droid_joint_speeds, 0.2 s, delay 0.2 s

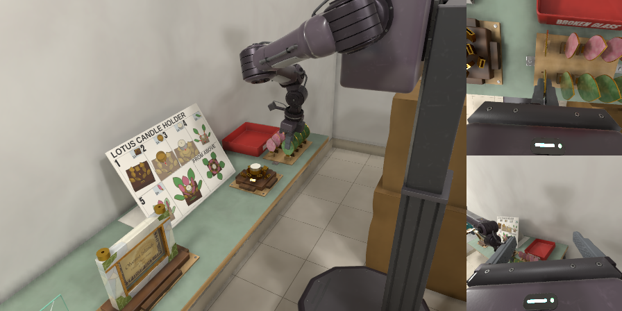R joints 73 127 -117 99 36 65 -86, 311 -531 397, 81 57 -12, 56 -82 -13, 110. L joints 67 -10 -111 71 -66 -26 -9, 378 -119 71, 17 0 -99, 0 -100 0, 3. Torso joints 880. Base. Camera -143 982 713, 51 -71 -48, -84 -54 -9

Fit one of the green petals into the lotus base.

[0.00, 0.00, 0.00, 0.00, 0.00, 0.00, 0.00, 0.00, 0.08, 0.05, 0.09, 0.16, -0.13, 0.00, 0.09, 1.00, 0.000, 0.000, 0.000, 0.00]
